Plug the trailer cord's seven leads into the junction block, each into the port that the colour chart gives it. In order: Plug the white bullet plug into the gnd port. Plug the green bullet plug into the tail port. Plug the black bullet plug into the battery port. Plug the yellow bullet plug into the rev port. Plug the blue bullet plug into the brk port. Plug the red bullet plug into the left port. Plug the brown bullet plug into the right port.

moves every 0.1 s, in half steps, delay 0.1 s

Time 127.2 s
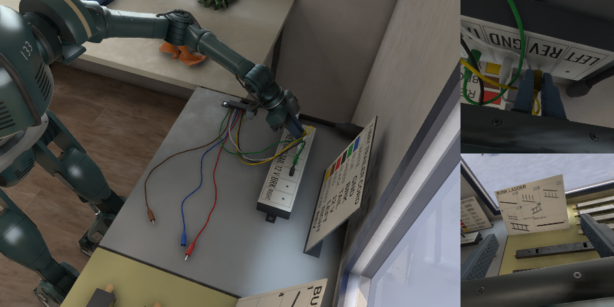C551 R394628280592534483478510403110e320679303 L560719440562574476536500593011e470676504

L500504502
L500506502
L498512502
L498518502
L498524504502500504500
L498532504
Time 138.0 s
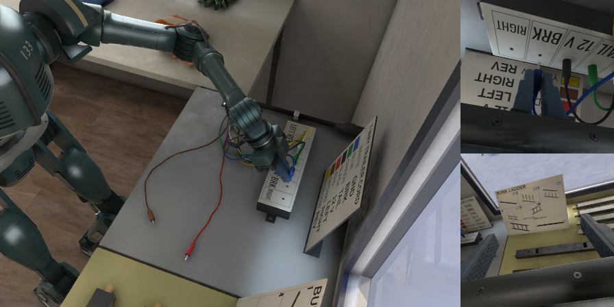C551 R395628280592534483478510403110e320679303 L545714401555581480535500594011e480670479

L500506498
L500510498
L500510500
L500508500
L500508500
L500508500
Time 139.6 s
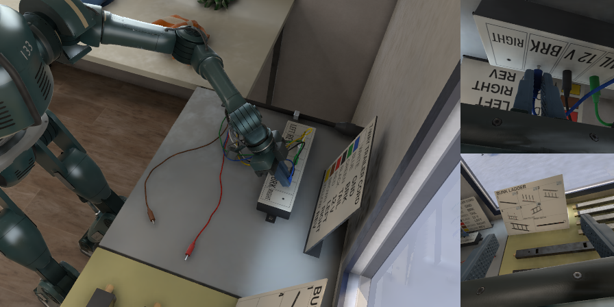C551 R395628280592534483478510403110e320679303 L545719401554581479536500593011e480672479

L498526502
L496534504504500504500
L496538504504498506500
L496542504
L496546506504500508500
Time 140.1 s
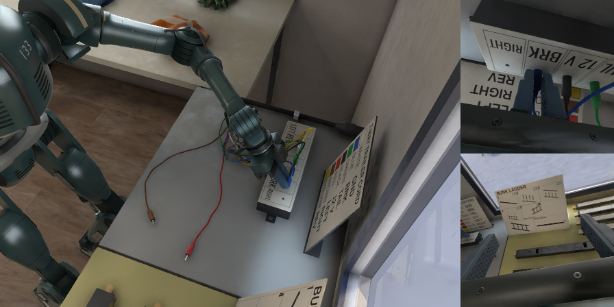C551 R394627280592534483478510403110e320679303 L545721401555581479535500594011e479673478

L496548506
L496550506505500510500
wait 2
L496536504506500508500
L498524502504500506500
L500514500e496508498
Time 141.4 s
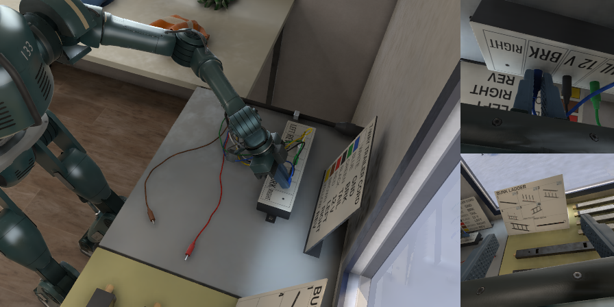C551 R395627280592534483478510403110e320679303 L545721401555581479535500594011e479674479

hold
L500498500
L500502500500500500514
L500504500
hold
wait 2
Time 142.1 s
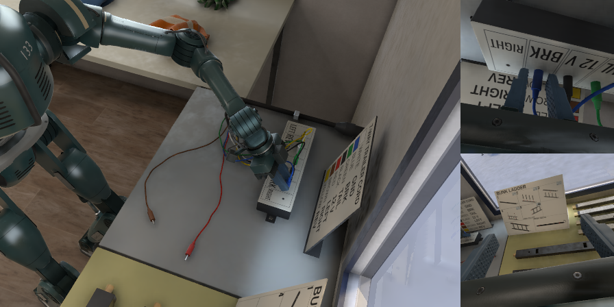C551 R395628280592534483478510403110e320679303 L545721401554581479536500593025e479674478

hold
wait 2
L496490502
L488476505
L478456507498498504500
L469446508495494510500
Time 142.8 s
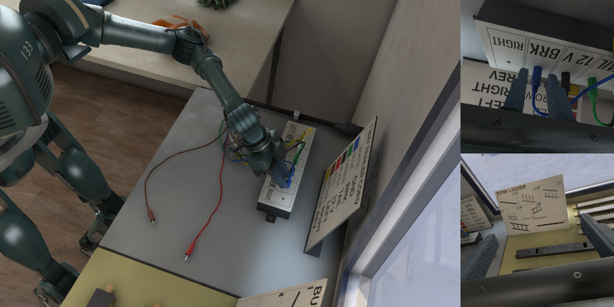C551 R395628280592534483478510403110e320679303 L543718402554581480535500594025e479673480

L464444506491482523500
L460448502484472535500
L458456496481468543500
L456464493481468545500
L455474487483468543500
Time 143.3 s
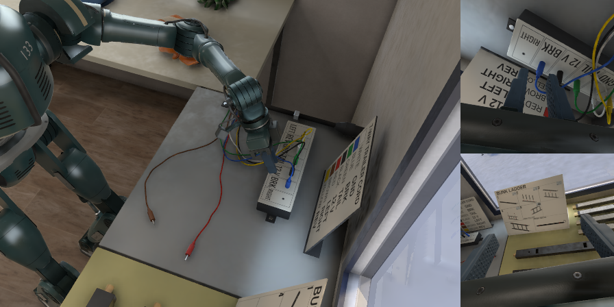C551 R395628280592534483478510403110e320679303 L533704402535591478513519597025e481668481

L451480483483466543500
L447488477481466543500
L446496471481468543500
L444504467481468543500
L442510461481468543500
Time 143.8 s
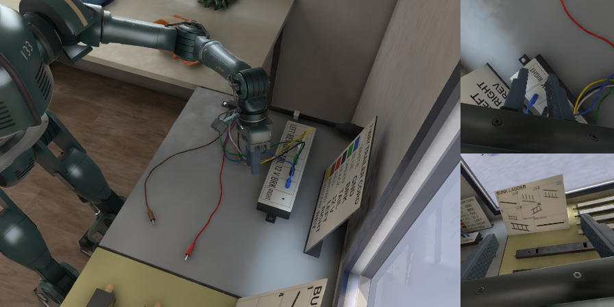C551 R395628280592534483478510403110e320679303 L520700396505595468473532591025e481668477

L440516456481468543500
L439522452481468543500
L437528450481468543500
L439532446481466543500
L443538447481466543500
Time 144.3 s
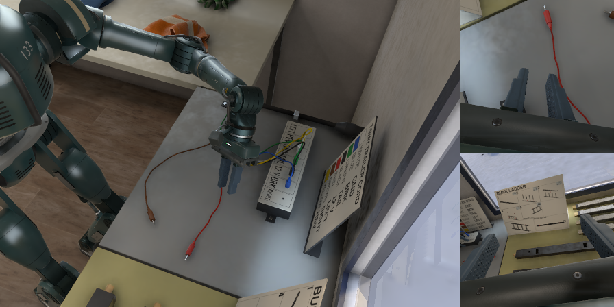C551 R395628280592534483478510403110e320679303 L503706384481584450436528571025e478677475

L445542445481468543500
L449546447481468543500
L455548449482468541500
L465548456484472535500
L474544464488478529500
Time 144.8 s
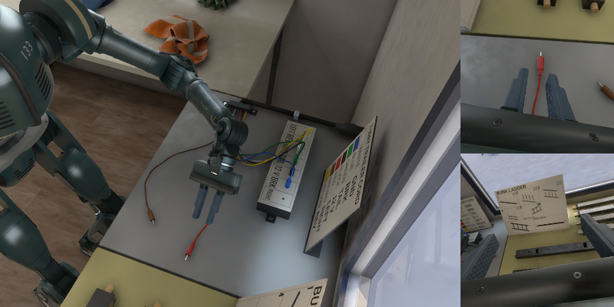C551 R395628280592534483478510403110e320679303 L490717369470564429411507544025e471692474

L483536475493488518500
L491526483
L496512492
hold
hold
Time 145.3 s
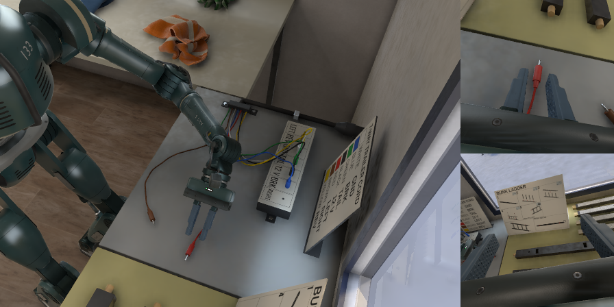C551 R395628280592534483478510403110e320679303 L487724364469557424407499537025e467698471

L496504496500500498496
L493508490
L489512483
L487516479
L489520481500502500500
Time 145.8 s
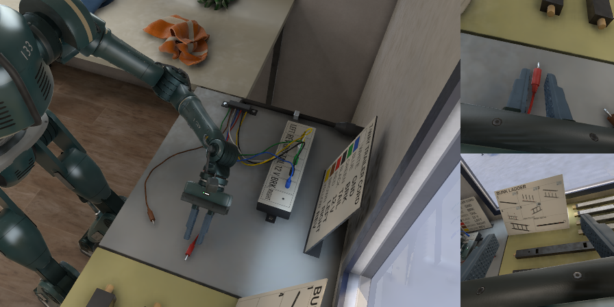C551 R395628280592534483478510403110e320679303 L485726362470558424407500537021e466699470

L491522485
L494520492
L498518496
L500512498
L500506500
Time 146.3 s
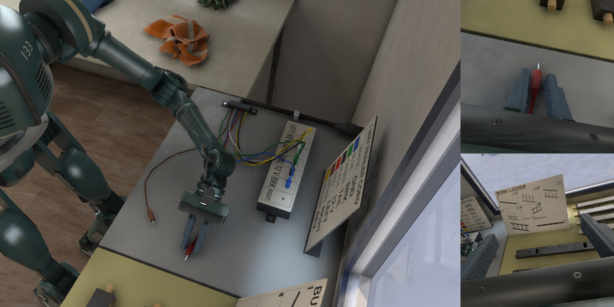C551 R395628280592534483478510403110e320679303 L484731359469558424408500538021e465701467

L500504500
hold
L500504500502500500479
hold
hold
hold
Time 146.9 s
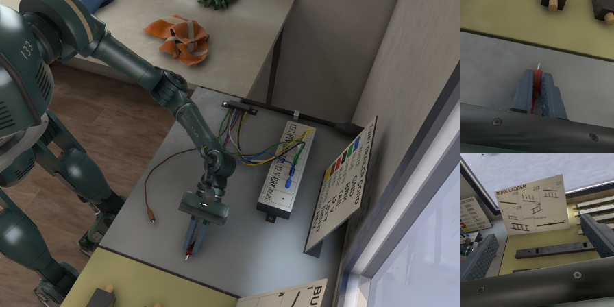C551 R395628280592534483478510403110e320679303 L484731359469558424408501538012e465701466

hold
hold
L500494502
L502482506502504498500e504496500
L511466513505512486500
L521458521510520475500
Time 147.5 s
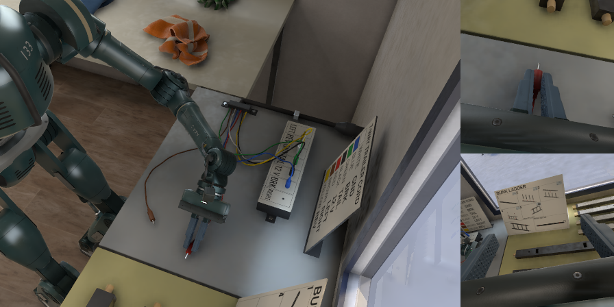C551 R395628280592534483478510403110e320679303 L484729360468559426408501540011e465700467

L536452538514526465500
L547452555518530459500
L556454567518532459500
L563458578518532461500
L567464582516530463500
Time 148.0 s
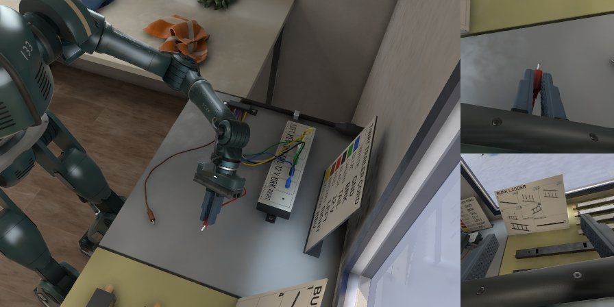C551 R395628280592534483478510403110e320679303 L496717373475579443426523563011e474688469

L567468584514528463500
L567474586514526465500
L569478586516526467500
L571480586516526467500
L571484588514524467500
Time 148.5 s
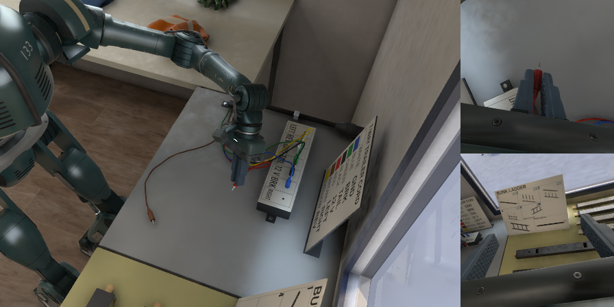C551 R395628280592534483478510403110e320679303 L514709396491591460454532583011e478676479

L571488588514524467500
L571488588514524467500
L571492588514526467500
L573494586514526467500
L575498587514526465500
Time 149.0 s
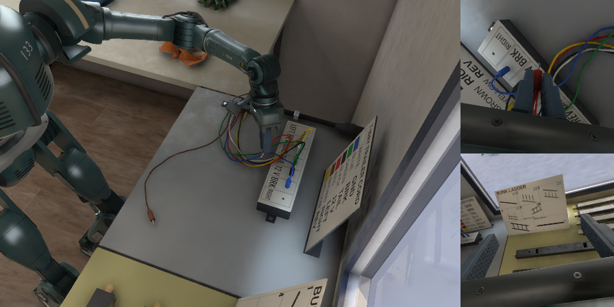C551 R395628280592534483478510403110e320679303 L531707418510595471482531593011e478669491

L575502587516528463500
L573508582516530461500
L572510576518532459500
L566514568519532457500
L557518553516530459500
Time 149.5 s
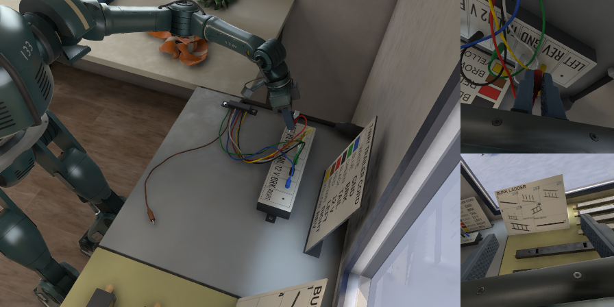C551 R395628280592534483478510403110e320679303 L552708442539590479519514597011e474667501

L548522537512522469500
L541524524507514480500
L529522512505508490500
L518518503
hold
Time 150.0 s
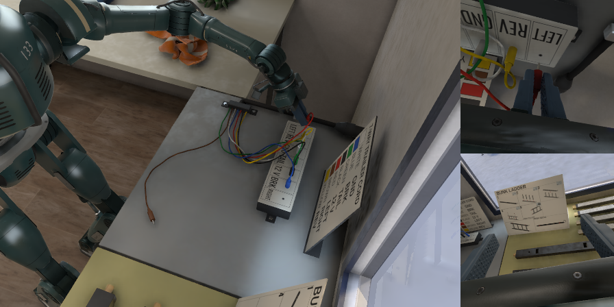C551 R395628280592534483478510403110e320679303 L563713450554582479536500593011e472668505

hold
L500500500
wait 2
L500504500
L500508500
L500512500
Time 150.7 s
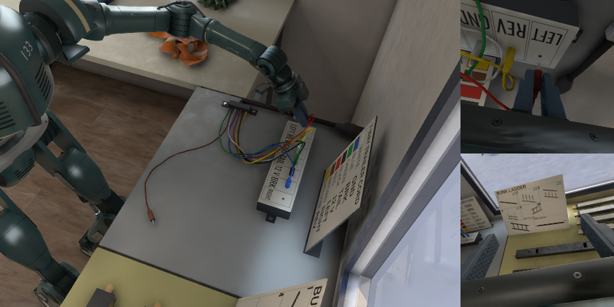C551 R395628280592534483478510403110e320679303 L563714449554582479536500593011e472669504

L500510500
L500508500
L500506500
L500506500
L500506500
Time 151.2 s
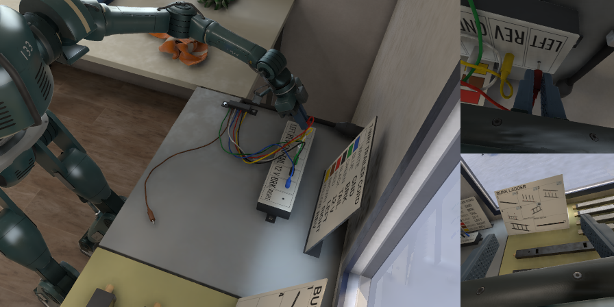C551 R395628280592534483478510403110e320679303 L563717449554582479536500593011e472670504

L498510500
L498512500500500502500
hold
hold
L498506502
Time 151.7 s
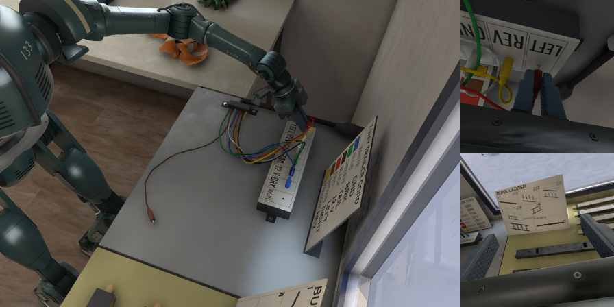C551 R395628280592534483478510403110e320679303 L563719449554582479536501593011e472670504

hold
L498506502
L498512502502500502500
L498518502
L498526504504500504500
L496534504
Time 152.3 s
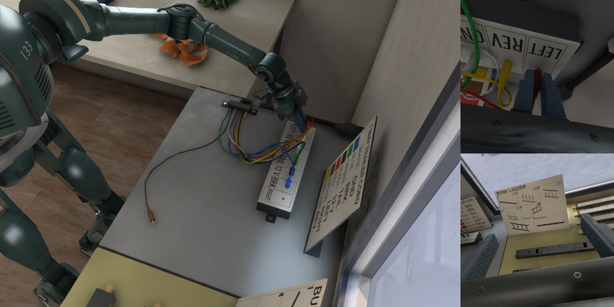C551 R394628280592534483478510403110e320679303 L563720449554582479536500593011e472671504

L496540506504500506500
L496542506
L496546506505498510500
L494548506
hold
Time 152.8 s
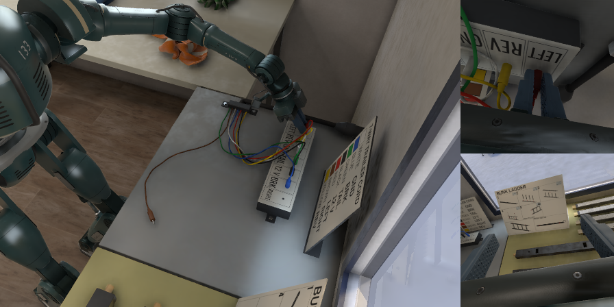C551 R394628280592534483478510403110e320679303 L563721449555581479536500593011e472671503

L494550506505500510500
hold
hold
L496536504505500510500
L498524504504500508500
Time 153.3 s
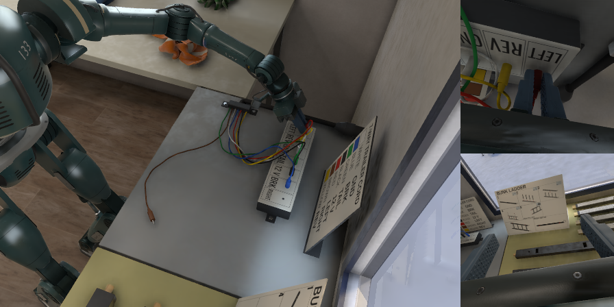C551 R394628280592534483478510403110e320679303 L563721449555581479535500594011e472671504

L498514502502500506500
L500504500502500502500
L500500500
L500496500500500502500
L500494500
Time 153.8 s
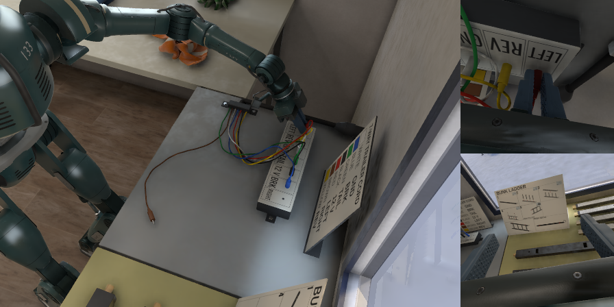C551 R395628280592534483478510403110e320679303 L563721449554582479536500593011e472671504

hold
hold
L500498500
L500502500500500500514
hold
L498504502
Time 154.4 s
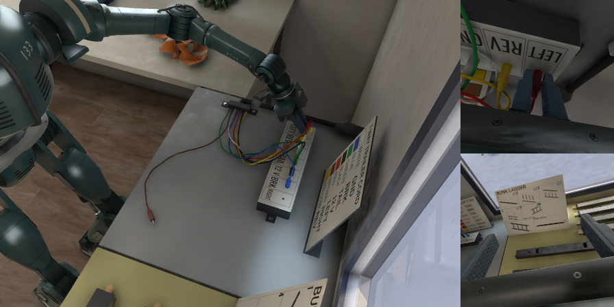C551 R395627280592534483478510403110e320678303 L563721449554582479536501593018e472671504

hold
L500502500
hold
hold
hold
L494490502
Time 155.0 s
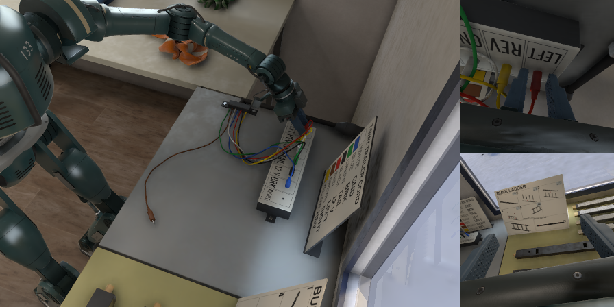C551 R395628280592534483478510403110e320679303 L563721449554582479536501593025e472671504

L488478505
L478458507498496502500
L467444508494490508500
L462444504485478517500
L458454498476466529500
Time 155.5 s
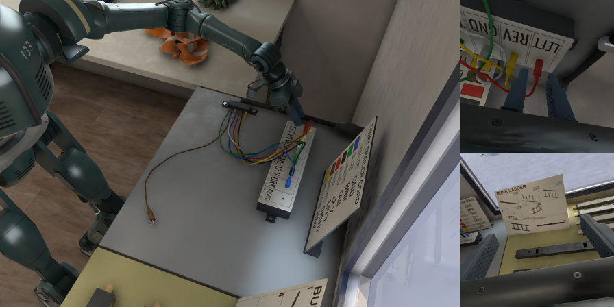C551 R395628280592534483478510403110e320679303 L558711451552583479530505595025e470668508

L452460491472462532500
L445466487472460534500
L437474480472460534500
L431480474472460534500
L424486465472460532500
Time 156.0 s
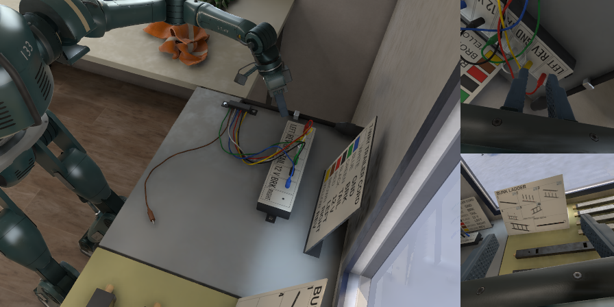C551 R395628280592534483478510403110e320679303 L543702447534590472490533594025e469664512

L416490461472460532500
L407496452470460534500
L403500448470460534500
L401506444472460532500
L399510442474462531500
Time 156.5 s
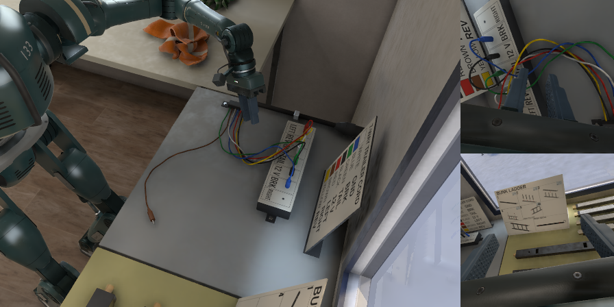C551 R395628280592534483478510403110e320679303 L519700435520588458447546571025e465663518

L399514440474464531500
L403518438474466529500
L405522438476466529500
L405522438476466529500
L406524436476466529500
